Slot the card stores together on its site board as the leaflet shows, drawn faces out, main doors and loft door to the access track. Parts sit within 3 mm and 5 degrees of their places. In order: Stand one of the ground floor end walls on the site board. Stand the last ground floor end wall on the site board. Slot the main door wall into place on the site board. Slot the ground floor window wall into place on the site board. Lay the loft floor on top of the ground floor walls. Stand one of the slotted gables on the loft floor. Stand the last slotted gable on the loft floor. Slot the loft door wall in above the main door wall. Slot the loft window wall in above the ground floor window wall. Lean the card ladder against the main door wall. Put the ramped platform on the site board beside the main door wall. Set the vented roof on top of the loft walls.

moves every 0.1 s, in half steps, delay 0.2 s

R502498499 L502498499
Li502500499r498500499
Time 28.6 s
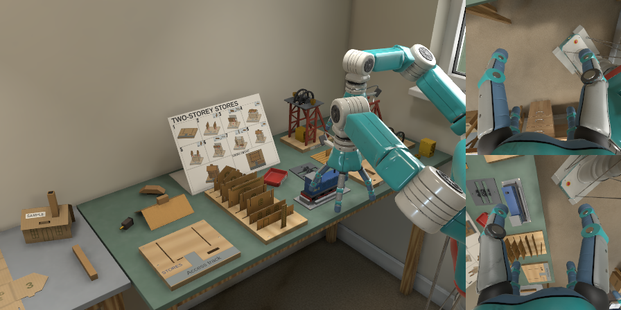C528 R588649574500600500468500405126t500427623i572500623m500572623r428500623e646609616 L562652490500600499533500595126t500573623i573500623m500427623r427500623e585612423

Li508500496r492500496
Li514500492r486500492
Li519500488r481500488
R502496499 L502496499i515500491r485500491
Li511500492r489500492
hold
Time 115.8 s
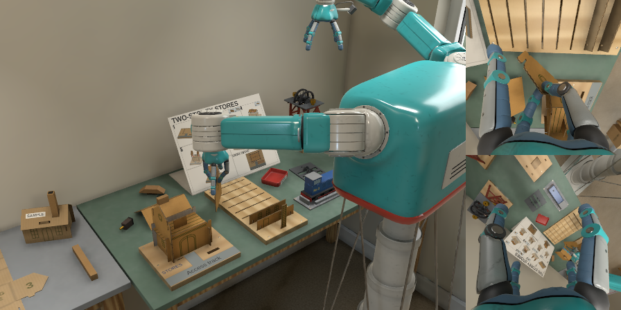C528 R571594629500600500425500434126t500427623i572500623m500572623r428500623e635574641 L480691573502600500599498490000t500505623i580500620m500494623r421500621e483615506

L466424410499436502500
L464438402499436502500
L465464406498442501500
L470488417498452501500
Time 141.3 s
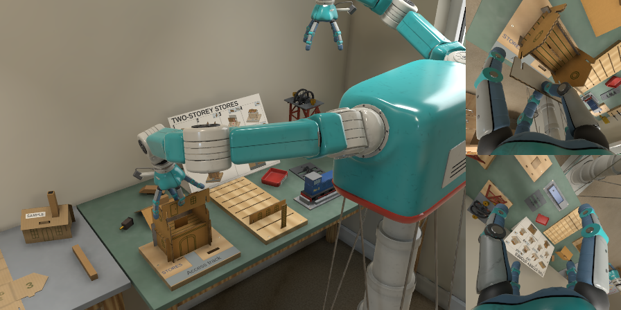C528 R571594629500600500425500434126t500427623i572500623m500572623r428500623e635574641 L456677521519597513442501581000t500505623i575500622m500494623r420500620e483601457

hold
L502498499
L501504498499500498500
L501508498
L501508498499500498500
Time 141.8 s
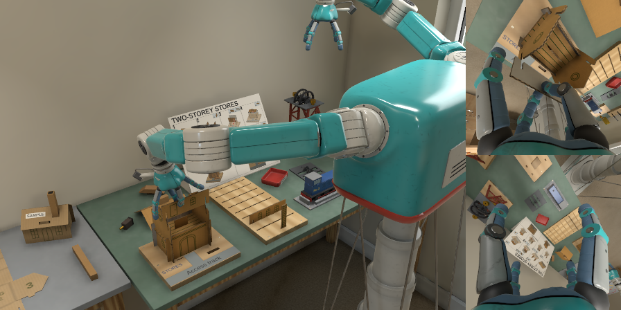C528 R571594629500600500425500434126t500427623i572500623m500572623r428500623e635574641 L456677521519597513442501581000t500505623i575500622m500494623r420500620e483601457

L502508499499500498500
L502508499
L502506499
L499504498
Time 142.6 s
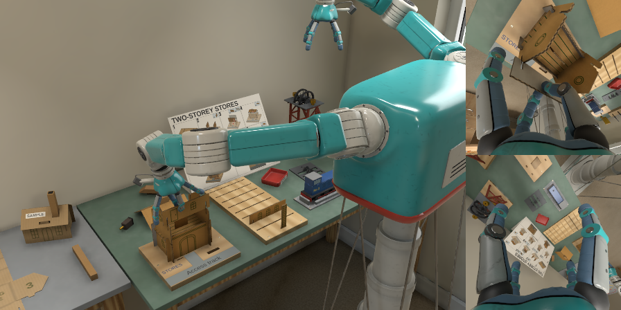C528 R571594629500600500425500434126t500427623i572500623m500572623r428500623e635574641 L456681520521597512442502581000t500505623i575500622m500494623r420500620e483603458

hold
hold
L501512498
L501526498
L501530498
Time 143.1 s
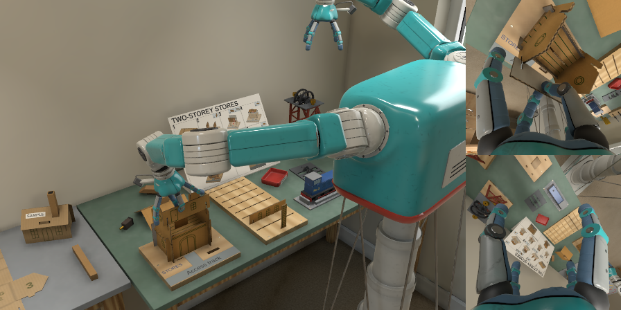C528 R571594629500600500425500434126t500427623i572500623m500572623r428500623e635574641 L456682521521597512442502581000t500505623i575500622m500494623r420500620e483604458

L502526499
L502526499
L502528499
L501524498e496506509
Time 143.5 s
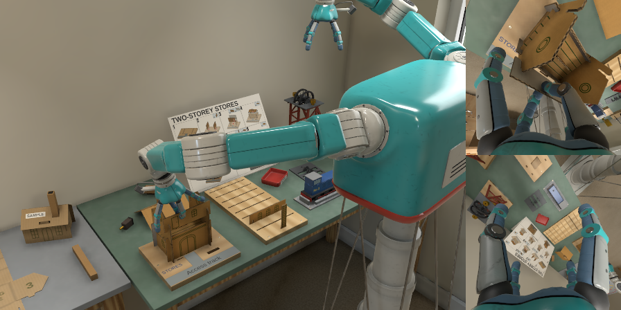C528 R571594629500600500425500434126t500427623i572500623m500572623r428500623e635574641 L456688521521597512442502581000t500505623i575500622m500494623r420500620e482607459

L502516499
L500504500
hold
hold
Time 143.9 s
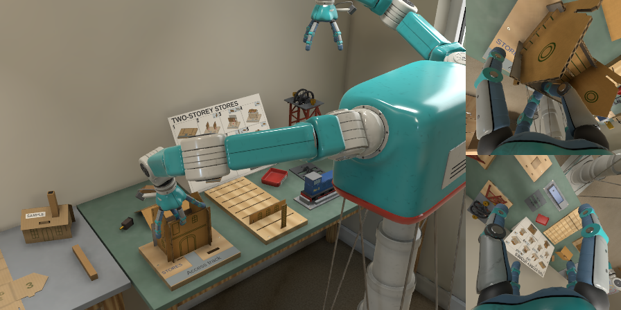C528 R571594629500600500425500434126t500427623i572500623m500572623r428500623e635574641 L456693521521597512442502581000t500505623i575500622m500494623r420500620e482608461

hold
Lt500493496m500510495r497500498
L501496498t500498499m500503499r499500499
L501494498t500501500m500499500r499500500
L500490500t500502500m500498500r499500500
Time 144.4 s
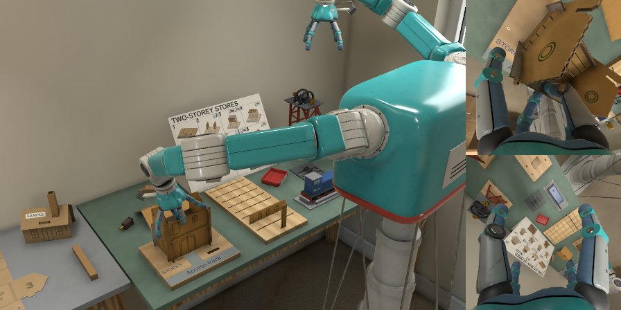C528 R571594629500600500425500434126t500427623i572500623m500572623r428500623e635574641 L456693521521597512442502581000t500505623i575500622m500493623r420500620e482608461

L500472500t500503499m500497499
L502450499t500504499m500496499
L507420502499500502500t500510500i509500495m500491500r494500496
L515404509497500505500i514500492r489500492
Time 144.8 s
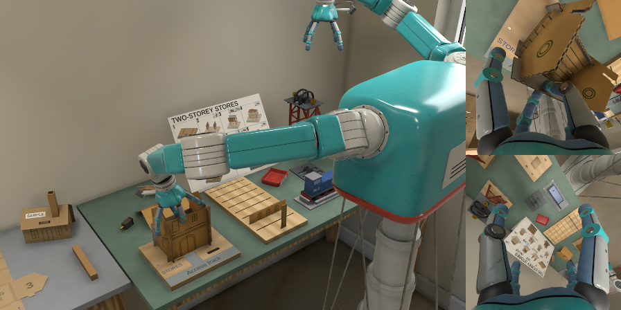C528 R571594629500600500425500434126t500427623i572500623m500572623r428500623e635574641 L456689520521597512442502581004t500508623i575500622m500491623r420500621e482607460

L548420533496502507500r490500493
L583454557494502508500i513500492r487500490
L604484572494500508500i509500494r490500492
L606506573496500507500i506500495r492500494
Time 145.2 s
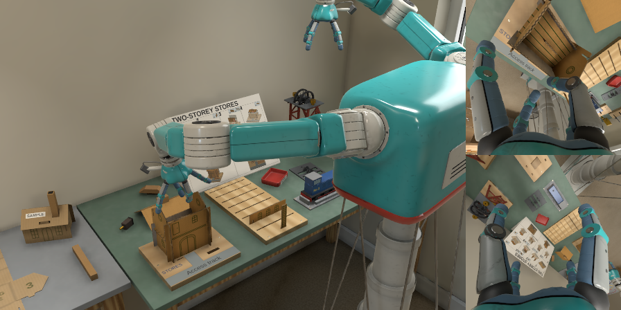C528 R571594629500600500425500434126t500427623i572500623m500572623r428500623e635574641 L460674524518598510442502581020t500517623i586500616m500483623r416500618e483599457

L603524570496500507500
L598540567496500507500i501500499e483526571
L593556564496500507500i503500497r497500497
L589566562496500507500i503500497r497500497
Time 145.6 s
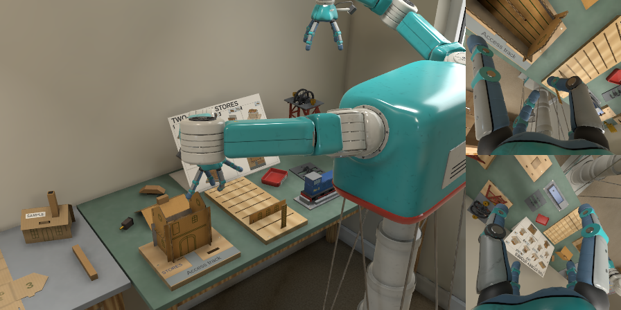C528 R571594629500600500425500434126t500427623i572500623m500572623r428500623e635574641 L482675539511599507442501582022t500517623i594500611m500482623r408500612e481601466

L586570558496500507500i503500497r497500497
L588574558496500507500r498500498
L586576558496500507500
L583574557496500507500
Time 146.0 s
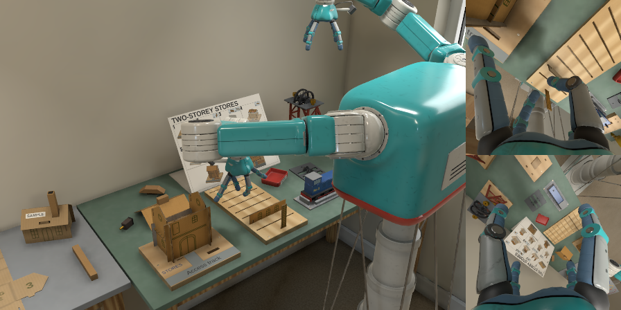C528 R571594629500600500425500434126t500427623i572500623m500572623r428500623e635574641 L503691554505600503443500582022t500517623i593500611m500482623r407500611e479611485

L575566551498500507500r498500498
L563556541499500504500r496500496
L540544525499500502500
L517530508
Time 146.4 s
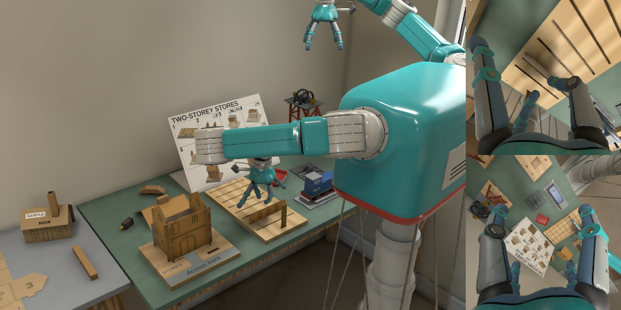C528 R571594629500600500425500434126t500427623i572500623m500572623r428500623e635574641 L519706566500600500443500582022t500517623i593500611m500482623r409500613e484625506

L504518501
hold
L502500499
hold
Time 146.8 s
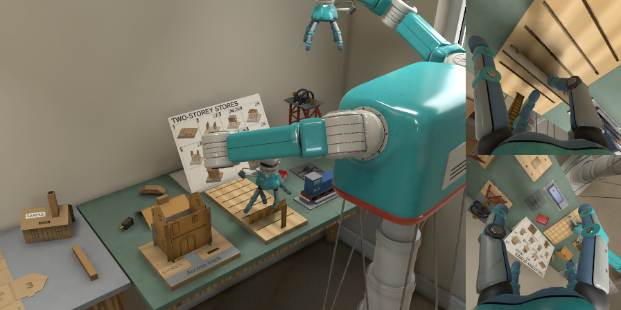C528 R571594629500600500425500434126t500427623i572500623m500572623r428500623e635574641 L523713569499600499443500582022t500517623i593500611m500482623r408500612e488631512

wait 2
L499506498501498502500t500496500i503500497m500505500
L499516498
L499518498t500496500m500505500
L500514500t500495500m500506499
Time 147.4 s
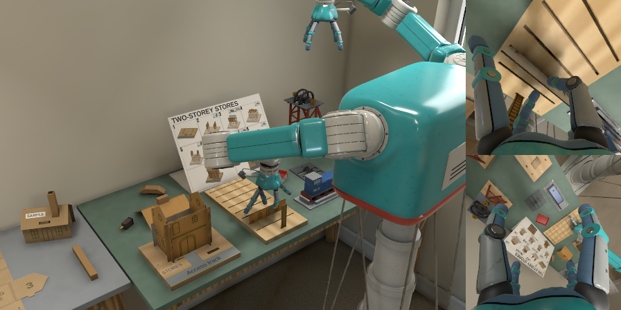C528 R571594629500600500425500434126t500427623i572500623m500572623r428500623e635574641 L523714569499600500442500582020t500517623i593500611m500483623r408500612e488632512

Lm500506500
L502500499t500495500m500505500
Lt500495500m500505500
Lt500495500m500506500
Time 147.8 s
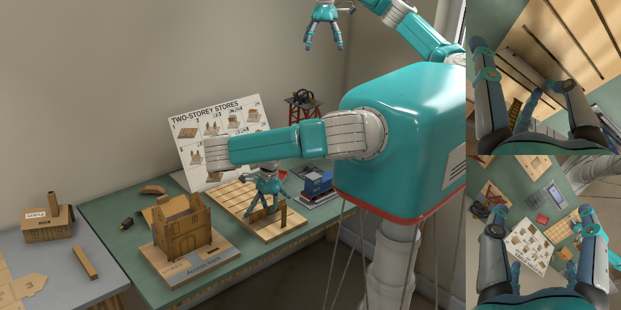C528 R571594629500600500425500434126t500427623i572500623m500572623r428500623e635574641 L523717569499600500442500581010t500512623i593500612m500489623r408500612e489634513

Lt500495500
Lt500498499m500504498
Lt500495496i502500498m500509493r497500498
Lt500492494i499500501m500514490r501500500
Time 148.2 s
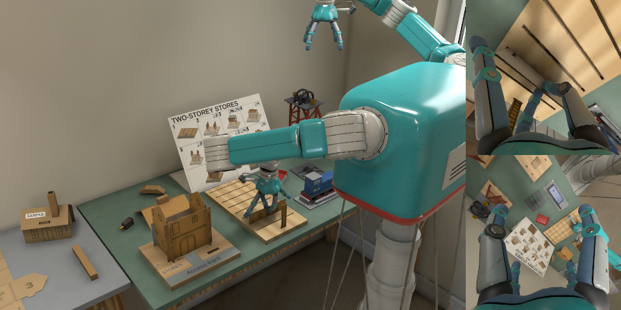C528 R571594629500600500425500434126t500427623i572500623m500572623r428500623e635574641 L523717569499600500442499581000t500507624i593500612m500493625r408500612e489634513

L501494498i496500503r503500503
L499472498500502500500i495500504r505500504
L495446497500508500500t500492495i495500503r505500504e488464495
L475430492502536499500i495500503r506500504e479444485
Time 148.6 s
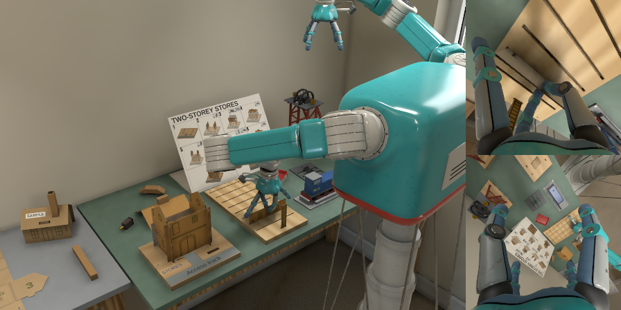C528 R571594629500600500425500434126t500427623i572500623m500572623r428500623e635574641 L523717569499600500442500581000t500506623i591500613m500494623r409500613e489634512

L454428483500564500500e472432470
L442428476500580500500i494500503r504500503
L442428476500584500500r505500503
L442428478500586500500
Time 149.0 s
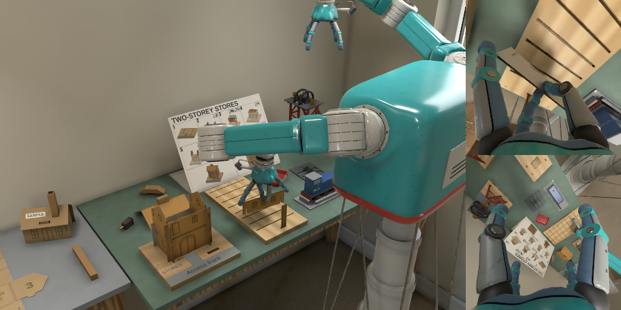C528 R571594629500600500425500434126t500427623i572500623m500572623r428500623e635574641 L517704567499600500464499593000t500506622i586500616m500494623r414500616e485623509

L441428478500588500500i494500503r503500502
L439426479500586500500r505500503
L440428476500586500500
L440430476500588500500
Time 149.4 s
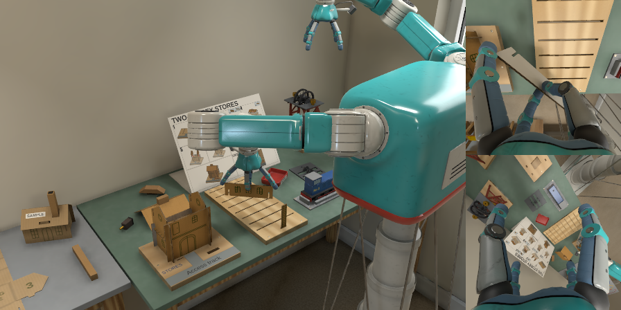C528 R571594629500600500425500434126t500427623i572500623m500572623r428500623e635574641 L505689562499600501526500597000t500506622i585500617m500494623r414500617e480610499

L439432479500588500500
L434440476500588500500e500466461
L431450475500586500500e502470467
L426466472500586500500
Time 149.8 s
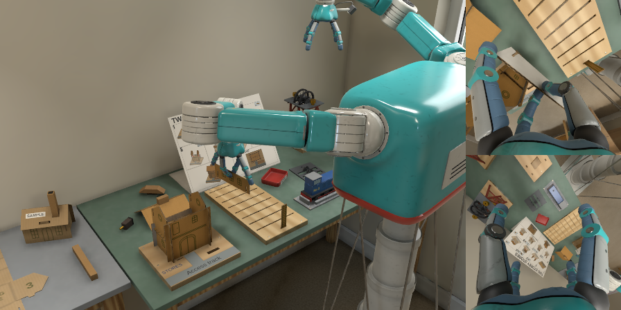C528 R571594629500600500425500434126t500427623i572500623m500572623r428500623e635574641 L491675557500600501578500562000t500506622i585500617m500494623r414500617e479601489

L420478471500588500500
L413492469501588502500
L413502469501588502500
L413514469500588500500
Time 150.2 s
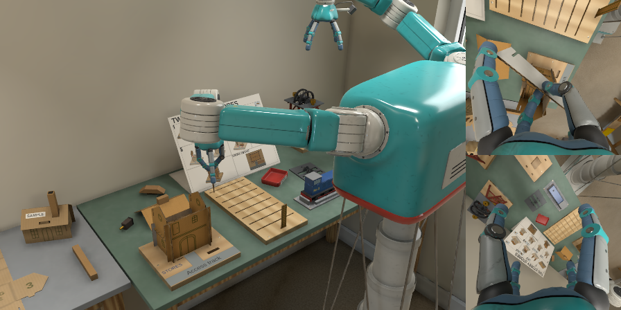C528 R571594629500600500425500434126t500427623i572500623m500572623r428500623e635574641 L475667552501600500600499504000t500506622i585500617m500494623r414500617e479597481

L418522470500586500500
L427526474501578502500
L441526478501566502500
L463526485501544502500
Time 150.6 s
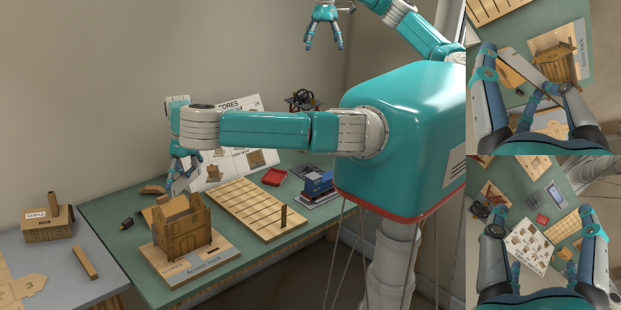C528 R571594629500600500425500434126t500427623i572500623m500572623r428500623e635574641 L457670545502600499583498444000t500506622i585500617m500494623r414500617e479600479

L481526492500522500500
L495518497500510500500
L499506498
hold
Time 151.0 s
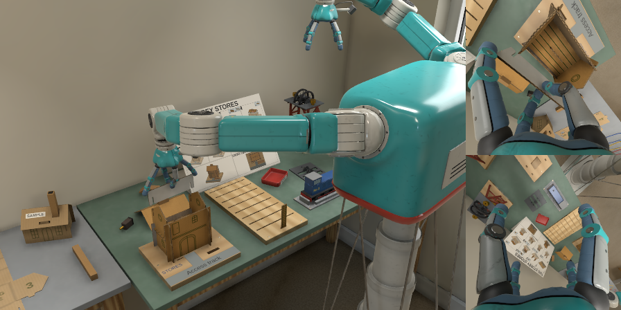C528 R571594629500600500425500434126t500427623i572500623m500572623r428500623e635574641 L448676542501600499560498420000t500506622i585500617m500494623r414500617e479604480

hold
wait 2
L502500499
L502502499502502501500
L502506499503502503500
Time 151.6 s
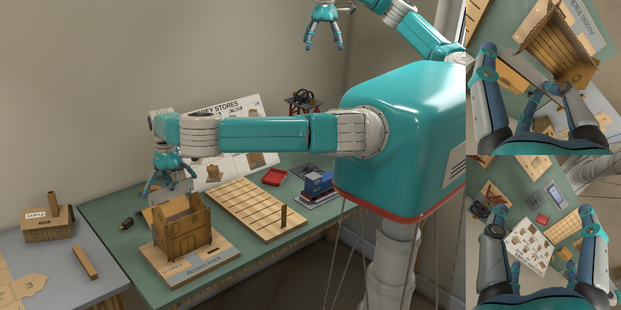C528 R571594629500600500425500434126t500427623i572500623m500572623r428500623e635574641 L447677542501600499558499419000t500506622i585500617m500494623r414500617e479605480

L502506499
L504508499501500502500
L502508499
L501506498
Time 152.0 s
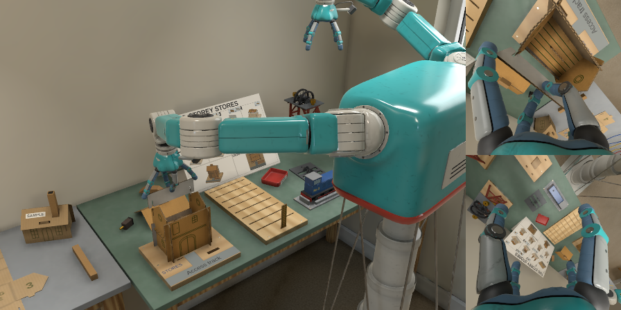C528 R571594629500600500425500434126t500427623i572500623m500572623r428500623e635574641 L448679542500600500558500418000t500506622i585500617m500494623r414500617e479605480

L501504498
L501502498
L500502500
hold
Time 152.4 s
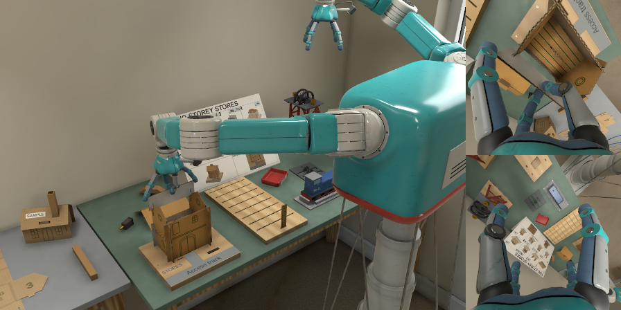C528 R571594629500600500425500434126t500427623i572500623m500572623r428500623e635574641 L448681542499600501558501418000t500506622i585500617m500494623r414500617e479606480

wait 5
L501496498
hold
hold
L502496499
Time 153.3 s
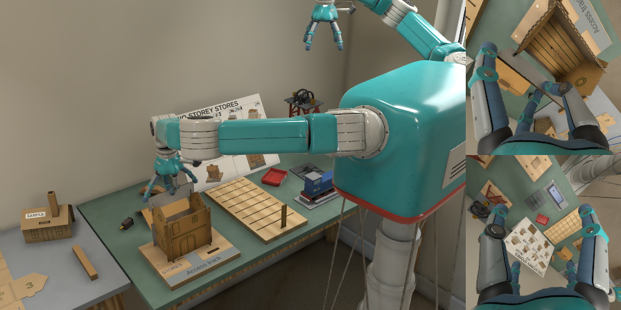C528 R571594629500600500425500434126t500427623i572500623m500572623r428500623e635574641 L448681542499600501558501418000t500506622i585500617m500494623r414500617e479606480

L502498499e499494502
L502510499
L502524499
L501530498500498500500
L501528498
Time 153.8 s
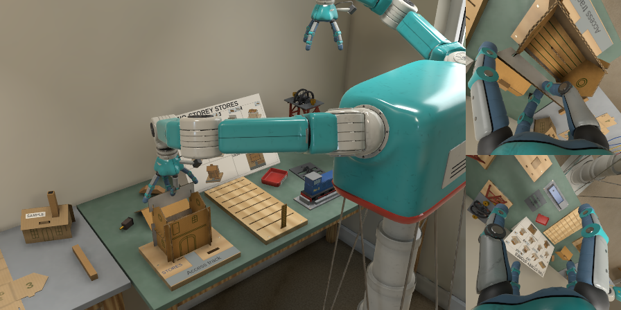C528 R571594629500600500425500434126t500427623i572500623m500572623r428500623e635574641 L448683542499600501558501418000t500506622i585500617m500494623r414500617e479606480

L502528499
L502526499
L500522500
L500516500
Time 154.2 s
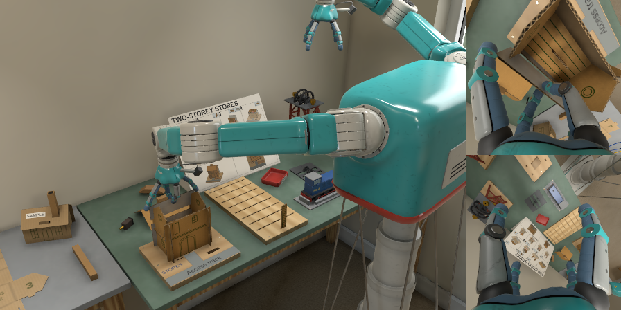C528 R571594629500600500425500434126t500427623i572500623m500572623r428500623e635574641 L448689542499600501558501419000t500506622i585500617m500494623r414500617e479609481

hold
hold
L501498498
hold
hold
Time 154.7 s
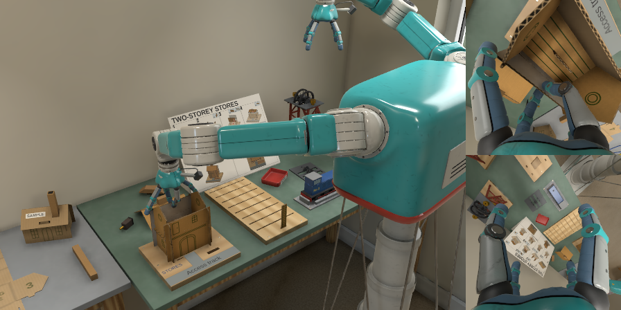C528 R571594629500600500425500434126t500427623i572500623m500572623r428500623e635574641 L448693542499600501558501419000t500506622i585500617m500494623r414500617e479612483

hold
Lt500496498i497500502m500507497r503500502
L501496498t500501500i500500501m500501500r500500501
L501494498t500502500i499500500m500499500
L500490500t500503500i499500500m500497500r501500500
L500474500t500503499i501500499m500496499r501500500
L506454500t500507500i502500499m500491499r498500499
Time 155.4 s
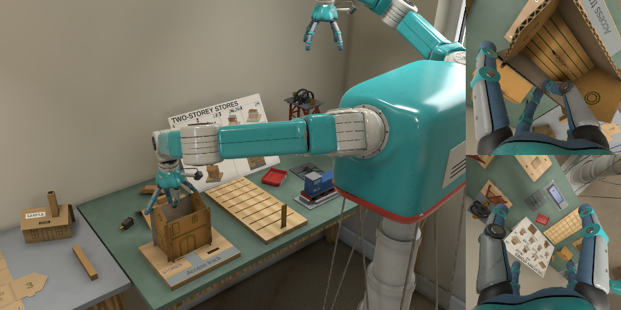C528 R571594629500600500425500434126t500427623i572500623m500572623r428500623e635574641 L448693542499600501558501419002t500508623i585500616m500493624r413500616e479611482

L530438503t500508500i506500496m500491500r491500493
L555428504t500506501i507500495r491500494
L581430508i507500495
L600440509499500498500t500502500i505500496
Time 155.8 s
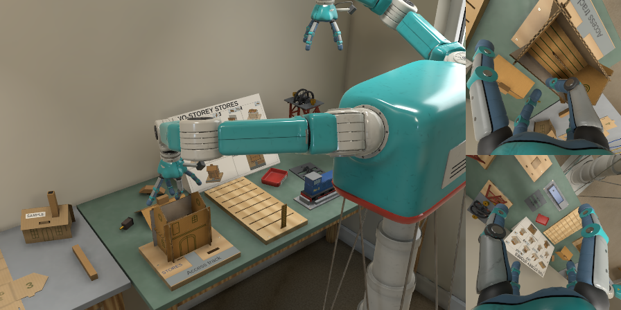C528 R571594629500600500425500434126t500427623i572500623m500572623r428500623e635574641 L452683543499600501558501419017t500515623i589500614m500485623r413500616e479607480

L612460510t500501500i504500497m500499500r495500496
L618478510498500499500r495500496e502482506
L621496512e500488515
L619512512
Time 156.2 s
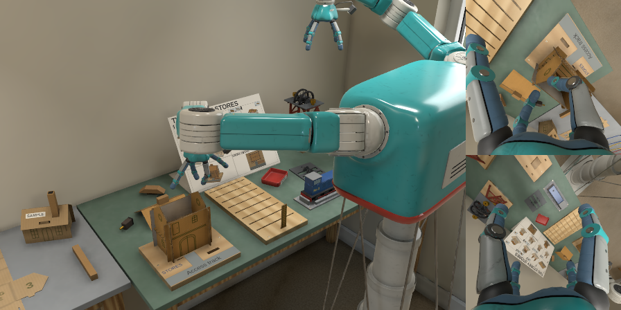C528 R571594629500600500425500434126t500427623i572500623m500572623r428500623e635574641 L473672545499600501558501419021t500518623i596500609m500483623r407500611e479600475

L617528511r499500499
L614540509499500498500
L610550510
L608554511r499500499
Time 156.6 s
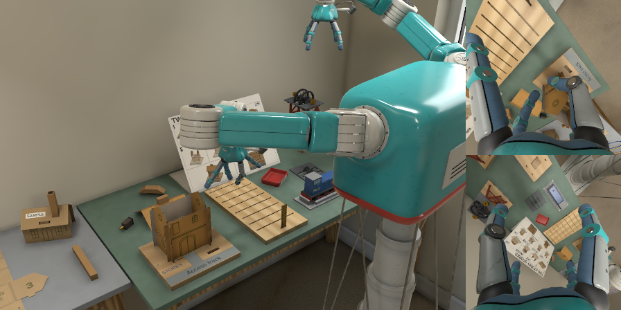C528 R571594629500600500425500434126t500427623i572500623m500572623r428500623e635574641 L498676548499600500558500419022t500518623i596500609m500483623r404500609e479600481

L604554510
L603554508499500498500r498500498
L591548507
L574542505
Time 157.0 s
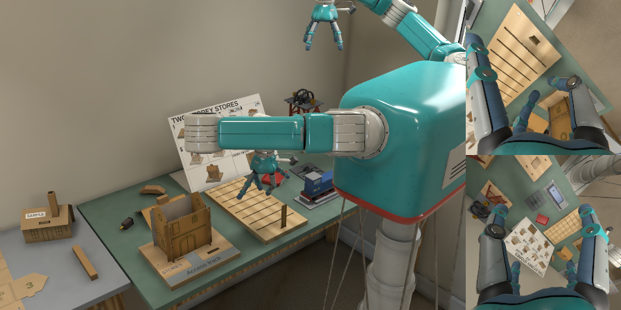C528 R571594629500600500425500434126t500427623i572500623m500572623r428500623e635574641 L521688551500600500558500419022t500518623i596500609m500483623r405500610e479610494

L546536502
L519528501
L504516499
L502506499
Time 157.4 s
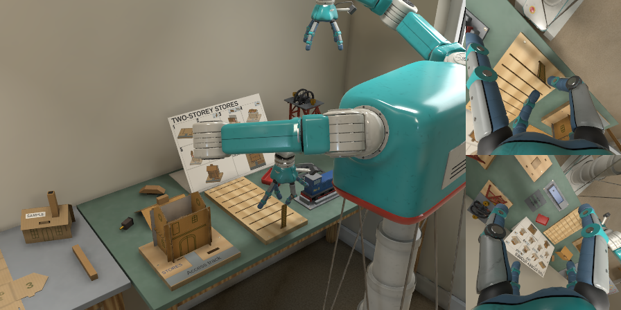C528 R571594629500600500425500434126t500427623i572500623m500572623r428500623e635574641 L534697552500600500558500419022t500518623i596500609m500483623r405500610e483621505

L502500499
hold
hold
L500510500501502502500t500496500m500504500
L503522503
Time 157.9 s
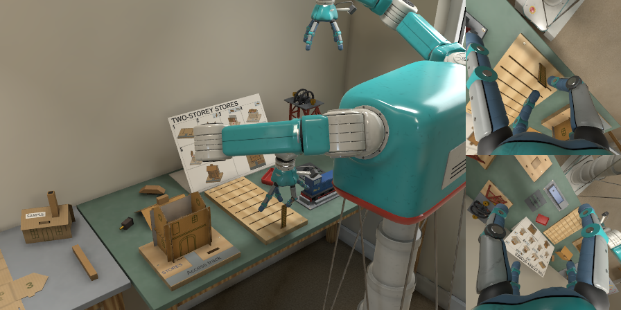C528 R571594629500600500425500434126t500427623i572500623m500572623r428500623e635574641 L534699552500600500558500419022t500518623i596500609m500483623r405500610e484622506

L503524503501500502500t500495500m500505500
L500518500t500495500m500505500
L501510498t500495500m500505500
Lt500495500m500505500
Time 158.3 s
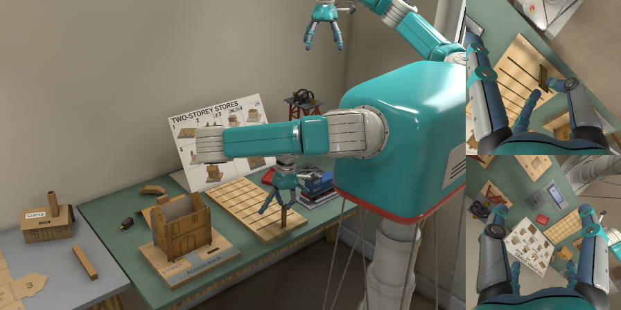C528 R571594629500600500425500434126t500427623i572500623m500572623r428500623e635574641 L534703553499600500558500418015t500514623i596500609m500486623r405500610e484625507

Lt500495500m500505500
Lt500495500m500505500
Lt500495500m500506500
Lt500499499m500504498r499500499
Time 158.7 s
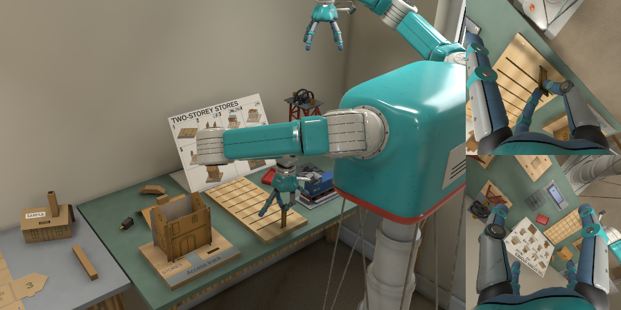C528 R571594629500600500425500434126t500427623i572500623m500572623r428500623e635574641 L534705553499600500558501418003t500508623i596500609m500491623r405500610e485626507

Lt500496496i498500501m500509494r500500499
Lt500492494i495500504m500513491r503500502
Lt500491494i495500504r505500504
Li495500504r505500504
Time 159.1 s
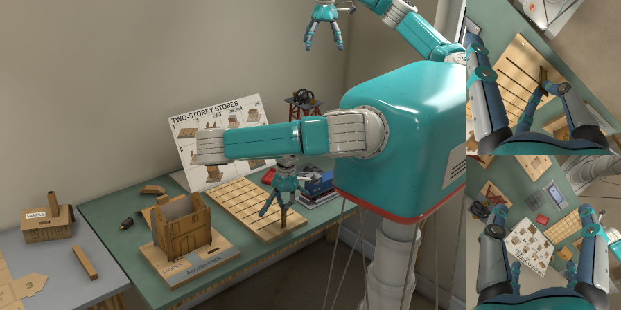C528 R571594629500600500425500434126t500427623i572500623m500572623r428500623e635574641 L534705553499600500558501418000t500507623i596500609m500494624r406500610e485626507

L499484498i495500504r504500503
L499462498i495500504
L477456483502500501500i494500504r502500501
L440470460507500504500
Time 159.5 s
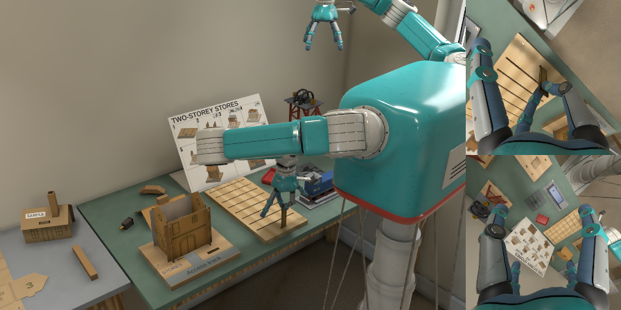C528 R571594629500600500425500434126t500427623i572500623m500572623r428500623e635574641 L534704553499600500558500418000t500506622i590500614m500494623r413500616e484625507

L410486441510500508500i494500504e473454396
L401496431513500509500i494500503r503500502e482454383
L399498431513500509500r504500503
L399498431511500510500
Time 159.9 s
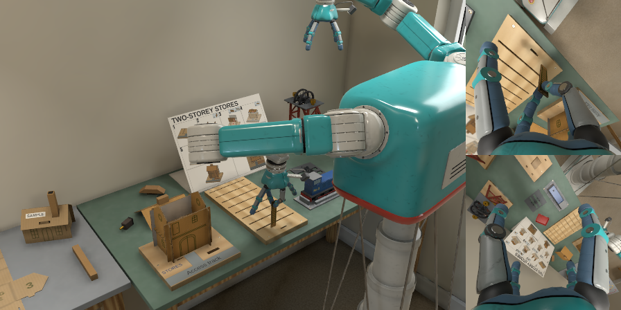C528 R571594629500600500425500434126t500427623i572500623m500572623r428500623e635574641 L523698546496600504558506418000t500506622i584500618m500494623r415500617e480617493

L397498430511500510500t500492496i497500502r501500500
L397498430513500509500i496500502r498500498
L395498432513500509500
L395498432513500509500i499500500
